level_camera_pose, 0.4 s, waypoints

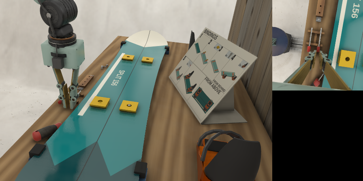R -221 486 824, 2 100 9, 99 0 -16, 12. Base. Camera 483, 3 46 89, 100 -7 0
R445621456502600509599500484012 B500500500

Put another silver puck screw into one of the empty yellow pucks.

R445621456501600509599500485026
